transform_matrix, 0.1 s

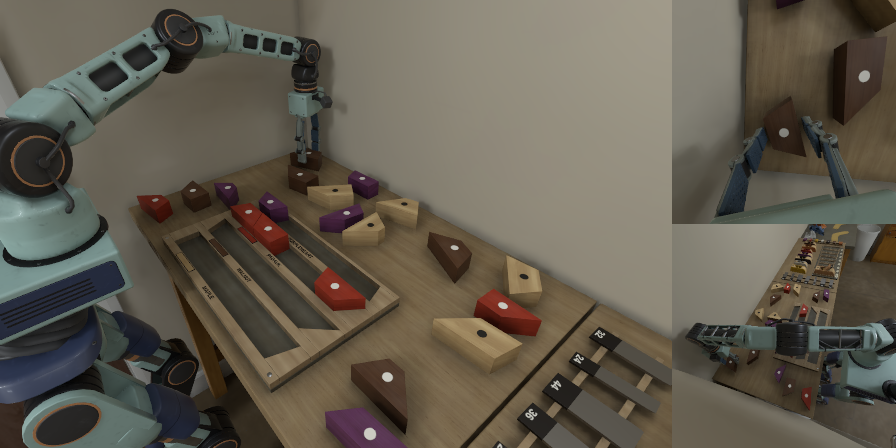R 681 212 47, -1 2 -100, -93 -37 0, 63. Base. Camera 75 -695 537, 50 65 -57, 78 -62 -3
matrix: 0.374 -0.927 -0.009 0.681 -0.927 -0.374 0.018 0.212 -0.021 0.002 -1.000 0.047; gripper: 0.063
base: 0.000 0.000 0.000

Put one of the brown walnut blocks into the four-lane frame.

matrix: 0.375 -0.927 -0.007 0.680 -0.927 -0.375 0.019 0.213 -0.020 0.000 -1.000 0.045; gripper: 0.041
